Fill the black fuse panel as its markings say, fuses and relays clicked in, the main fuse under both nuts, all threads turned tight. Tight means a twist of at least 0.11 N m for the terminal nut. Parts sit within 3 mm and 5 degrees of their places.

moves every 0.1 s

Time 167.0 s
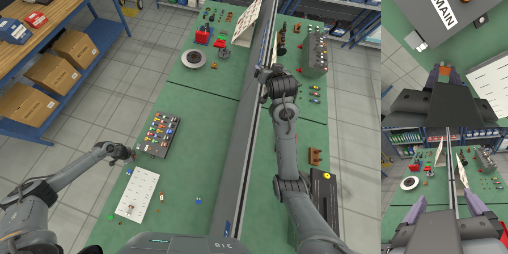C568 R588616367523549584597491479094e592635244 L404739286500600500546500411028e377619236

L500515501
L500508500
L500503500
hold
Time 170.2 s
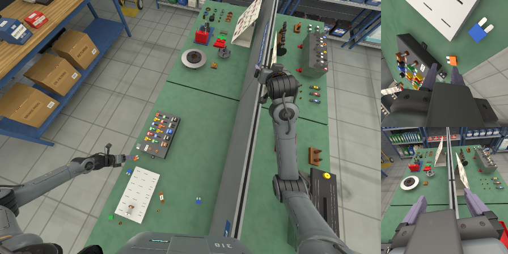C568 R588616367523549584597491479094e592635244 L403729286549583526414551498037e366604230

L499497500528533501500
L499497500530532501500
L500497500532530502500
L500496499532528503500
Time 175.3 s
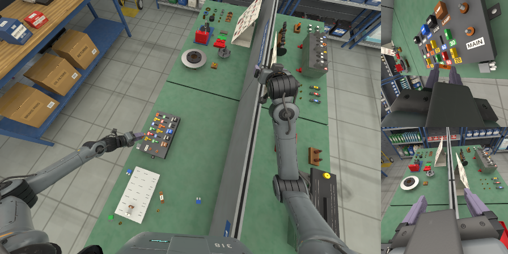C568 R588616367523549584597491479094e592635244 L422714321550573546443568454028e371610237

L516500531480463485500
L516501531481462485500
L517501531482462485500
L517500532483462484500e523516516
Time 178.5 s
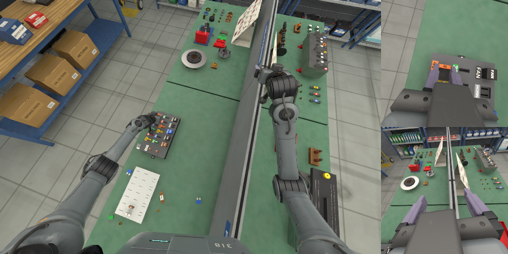C568 R587616367523549584597491479094e592635244 L443727363519579558595500469028e418633259

L499518493
L499519492
L501501498500500499500
hold
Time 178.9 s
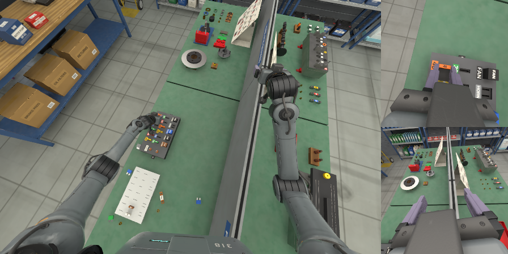C568 R588616367523549584597491479094e592635244 L443728363519579558595500469028e418633259

L501501498500500500500
R500500500
hold
L501501498500500500510
L501501498500500500509
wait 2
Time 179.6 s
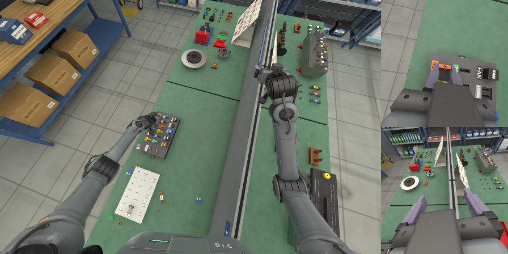C568 R587616367523549584597491479094e592635244 L443728363519579558595500469028e418633259

hold
hold
L500500499
L500495499
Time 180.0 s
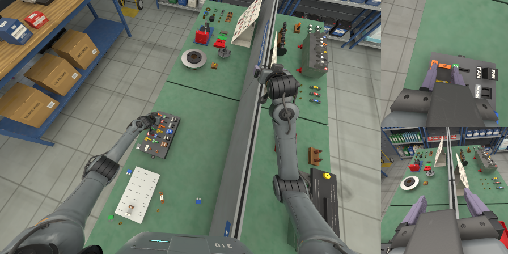C568 R587616367523549584597491479094e592635244 L443728363519579558595500469037e418633259

L500488499
L502478496499500500500
L506473489498500500500
L512481474497499500500
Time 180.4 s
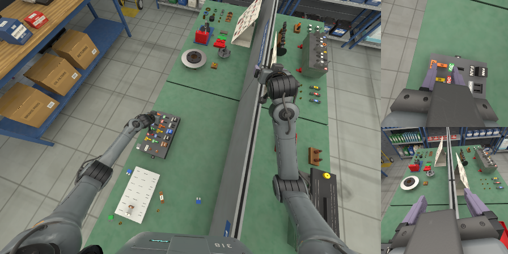C568 R587616367523549584597491479094e592635244 L445720360519580557595500469037e411634253

L519493459495498500500
L525500448493498500500
L528501444492498501500
L529502442492497501500e494508470
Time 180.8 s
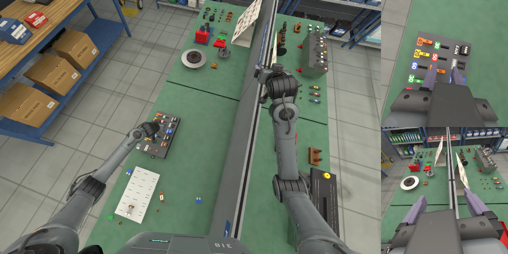C568 R587616367523549584597491479094e592635244 L455718339516585550596498472037e405639239

L529502441492497501500
L528502441492497501500
L528502441492497501500
L529501441492497501500
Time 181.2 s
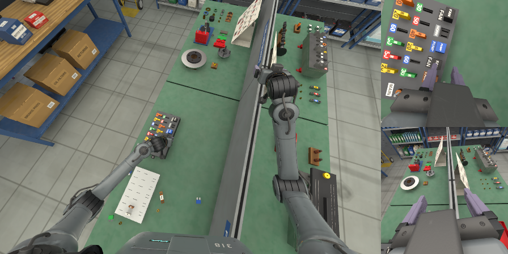C568 R587617367523549584597491479094e592635244 L467719313513591540597496478037e405642226

L529501442492497501500
L529501442492497501500e504504480
L528501441492497501500
L527501441492497502500
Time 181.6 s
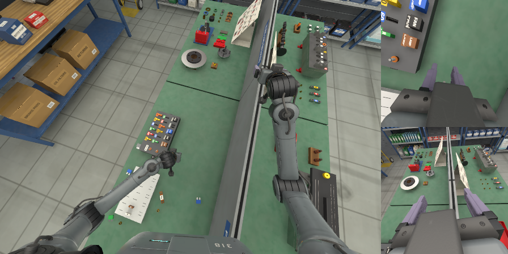C568 R587617367523549584597491479094e592635244 L480719287510595529598495483037e407644216

L529502441492497502500
L529501442492497502500
L528501441492497501500
L528501441493497501500
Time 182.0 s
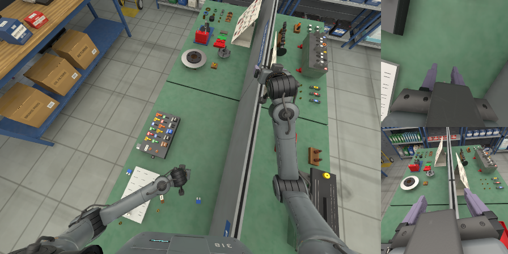C568 R587617367523549584597491479094e592635244 L493719261506598518599496488037e410646212

L528501441493496502500
L528503442492496502500
L528508442492497502500
L527519444493497502500
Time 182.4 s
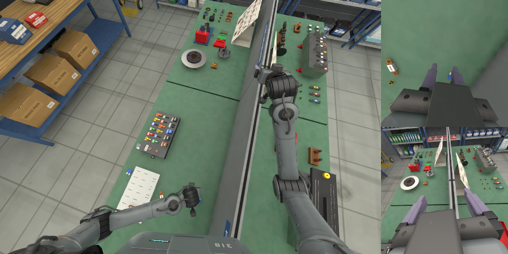C568 R587617367523549584597491479094e592635244 L505721235503600507600498494037e417648211

L524529451494497502500
L517531465495498502500
L510527478e517503493
L504518491498500500500e508501498
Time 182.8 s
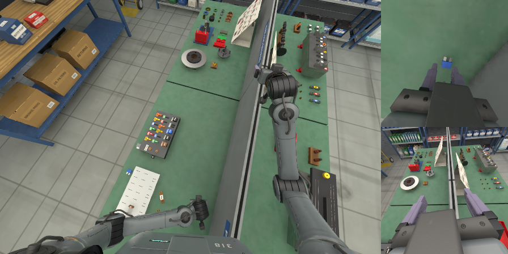C568 R588617367523549584597491479094e592635244 L513733219499600501600501497037e428650208

L501509498e503500499
L499503500e500500499
Le499500499
hold
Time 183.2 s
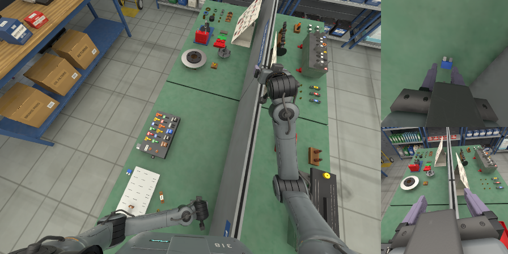C568 R587617367523549584597491479094e592635244 L513736218500600500600500497037e429650208

hold
hold
hold
L502501501
L504503501
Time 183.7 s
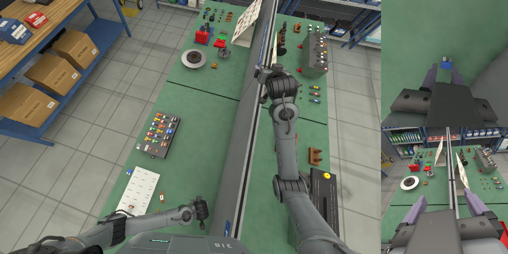C568 R587617367523549584597491479094e592635244 L514736219500600500600500497037e429650208

L504507501
L503511501
L501513501
L500512500
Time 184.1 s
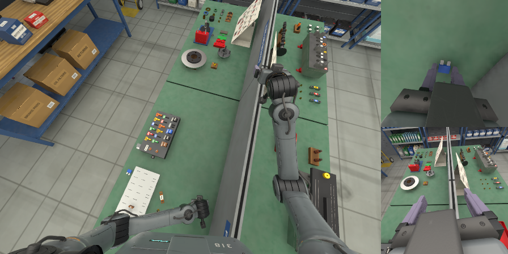C568 R587617367523549584597491479094e592635244 L515740219500600500600500497037e432650208

L500508500
L501503500
L500501500
hold
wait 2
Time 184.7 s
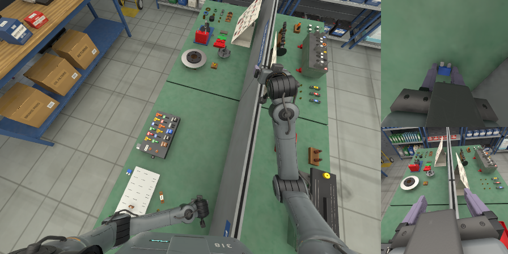C568 R587617367523549584597491479094e592635244 L515743219500600500600500497037e433650208

L500500500501500500463
hold
hold
hold
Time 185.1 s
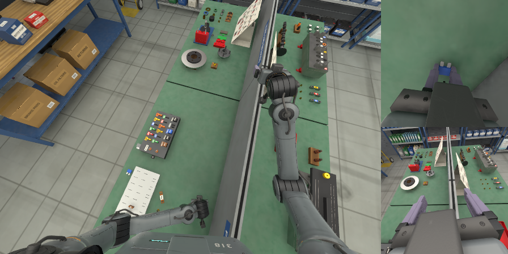C568 R587617367523549584597491479094e592635244 L515743219500600501600500497028e433650208

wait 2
L500499500
L500494500
L500487500
L500479500
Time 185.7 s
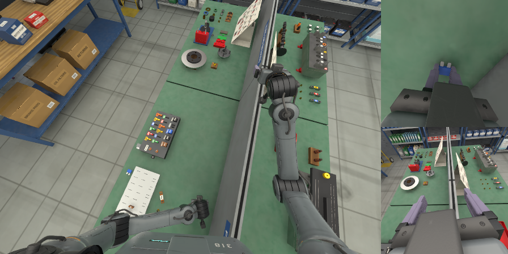C568 R587617367523549584597491479094e592635244 L515740219500600501600500497028e432650208

L498476502500503500500
L491484508500510500500
L483494516500519500500
L472500526499531500500
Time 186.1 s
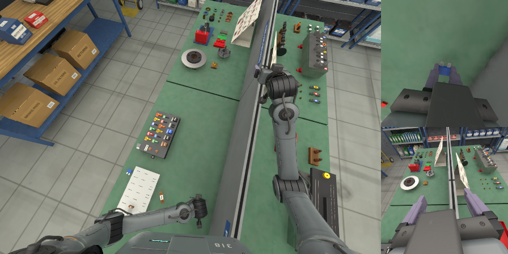C568 R587617367523549584597491479094e592635244 L511733223500600501598500481028e425650209

L464502533499540500500
L459503537500544500500
L460503536500544500500
L468506530500537501500e484495520
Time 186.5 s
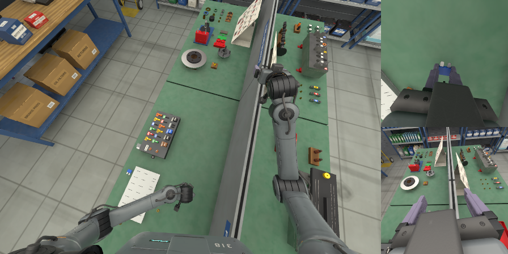C568 R587617367523549584597491479094e592635244 L496734236500600500573500432028e414647213

L477511522500527501500
L487517513500515500500
L495520504500506500500
L499515500
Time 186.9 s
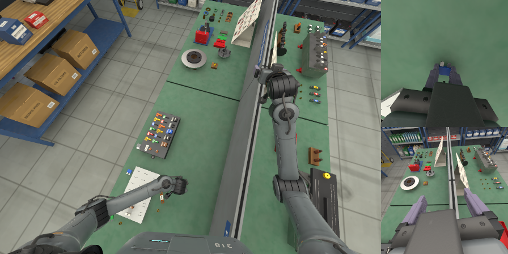C568 R587616367523549584597491479094e592635244 L487740244500600500545500411028e412646221

L501508500
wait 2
L500500500
hold
L500500500500500500510
L500500500500500500509
hold
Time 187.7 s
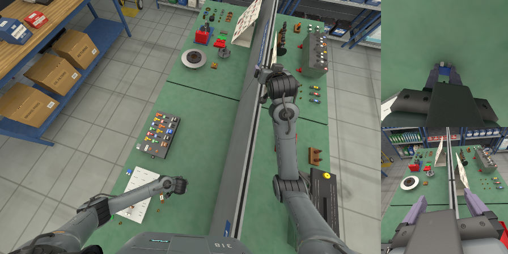C568 R587616367523549584597491479094e592635244 L487742244500600500545500411028e412646222

hold
hold
hold
L500499500
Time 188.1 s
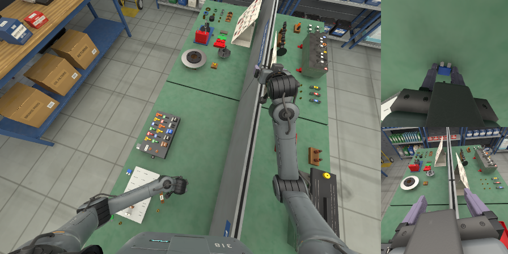C568 R587616367523549584597491479094e592635244 L487742244500600500545500411037e412646222

L500495500
L500489500
L500480500
L500476500500499500500
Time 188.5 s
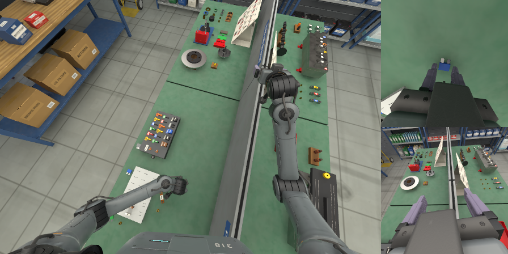C568 R587616367523549584597491479094e592635244 L487736244500600500545500411037e411646219

L500482500501493498500
L500492500501486496500
L499497500502476493500
L500498500502467490500
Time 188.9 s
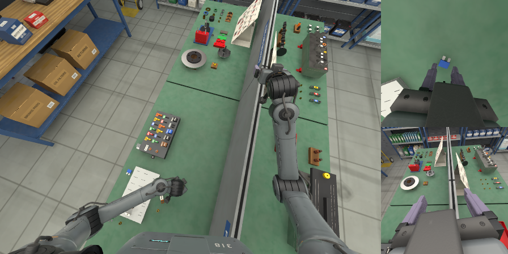C568 R588616367523549584597491479094e592635244 L487732244507600504568498427037e407644214

L500498499501462488500
L500498500500459486500e484492476
L500498500498459485500
L499498500497460484500
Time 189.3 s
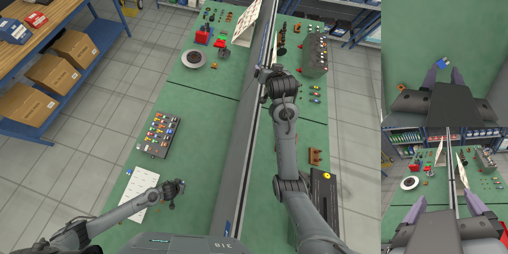C568 R587616367523549584597491479094e592635244 L487731244522597510594482472037e401641203

L501498500495460483500
L500497500493461482500e499492467
L500497500491462482500
L499497500490462481500
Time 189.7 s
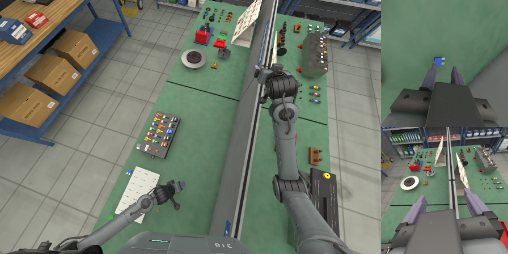C568 R587617367523549584597491479094e592635244 L487730244538591519585458532037e401638188

L500498499488463480500e505493472
L500497499486464479500
L499497501485465479500
L500497500484467478500
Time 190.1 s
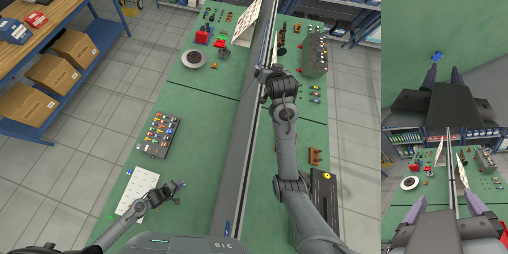C568 R587616367523549584597491479094e592635244 L487729244554579528531451581037e404635177

L500497499482468477500
L499496500481469476500e510497486
L499496500480471476500
L499497500479473476500
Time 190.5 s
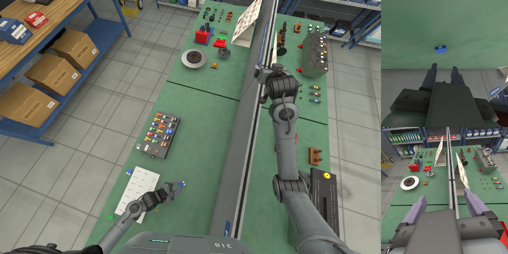C568 R587616367523549584597491479094e592635244 L487727244567566534475476594037e409634170

L500499499482479480500
L500502499486485485500
L499507500492492491500
L500511501497497497500
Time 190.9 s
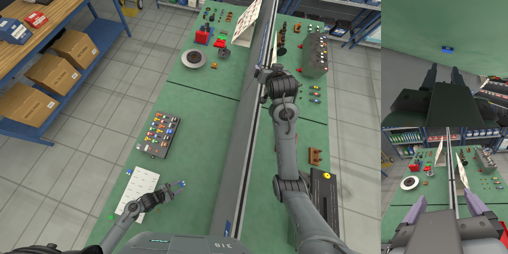C568 R587616367523549584597491479094e592635244 L486729243572559537455500589037e413635169

L500510501
L500506500500500500500
hold
hold
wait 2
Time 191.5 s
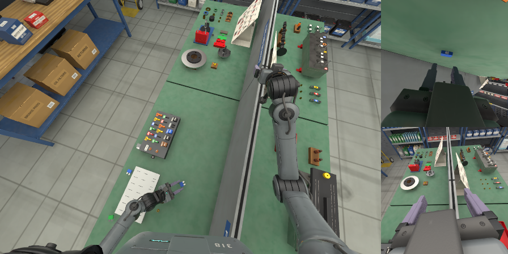C568 R587616367523549584597491479094e592635244 L486731244572559537455500589037e414636170

hold
L501502500
L501506500
L501511500
L500516500
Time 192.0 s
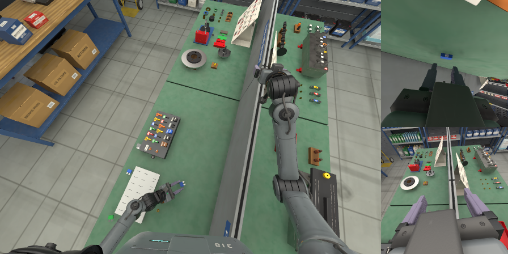C568 R587616367523549584597491479094e592635244 L487734243572559537455500589037e415637172

L500516500
L500513500
L500509500
L500505500
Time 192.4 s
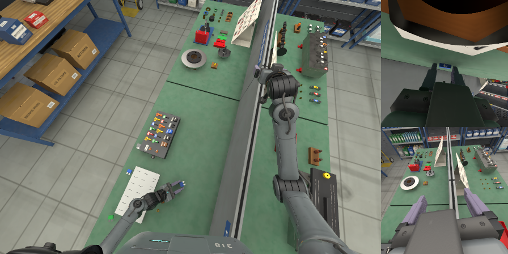C568 R587616367523549584597491479094e592635244 L487740244572559537455500589037e417640175

hold
hold
L500501500500500500463
hold
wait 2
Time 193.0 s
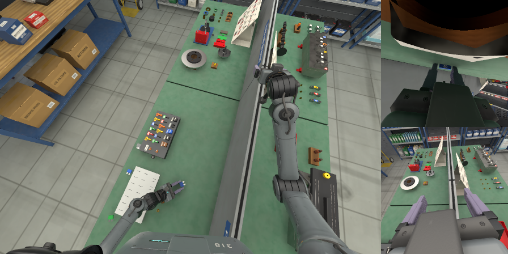C568 R587617367523549584597491479094e592635244 L487740243573558537455500589029e417640176

hold
hold
L500499501
L500496501
L499485500
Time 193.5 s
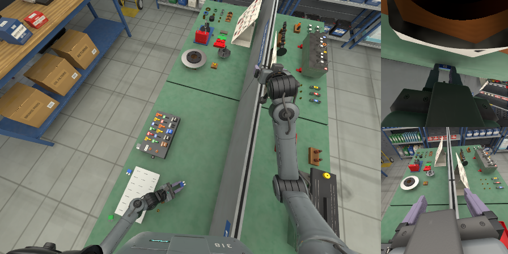C568 R587616367523549584597491479094e592635244 L487739244572558537455500589028e417640175

L499470500e488487483
L499459500
L500452500
L498457505504503503500
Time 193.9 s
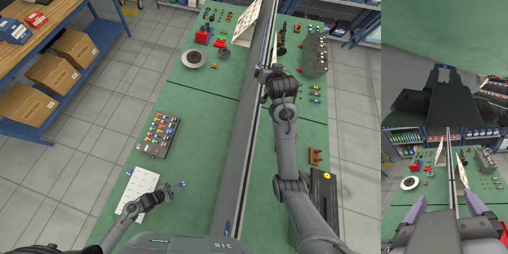C568 R587616367523549584597491479094e592635244 L486722244572559537455500589028e412633166

L494469513509506507500
L488482524515511512500
L482494534522516518500
L478500541525520523500
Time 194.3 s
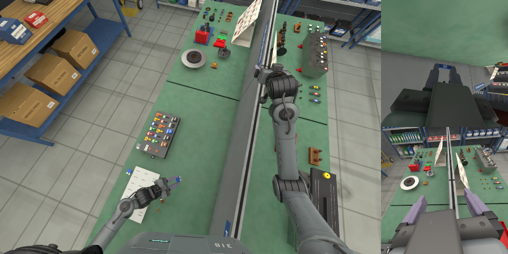C568 R587616367523549584597491479094e592635244 L481714253567563539472472592028e405631168

L477501543526522525500
L476501545525523526500
L476502544524523527500e481505535
L476501544523524527500
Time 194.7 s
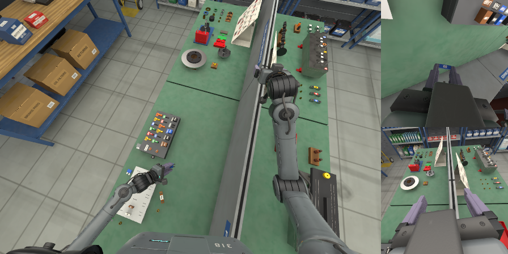C568 R587616367523549584597491479094e592635244 L471714273554572544521438576028e397634182

L476501544522525527500
L476501545521526528500
L476501544520527529500
L476501544518527529500
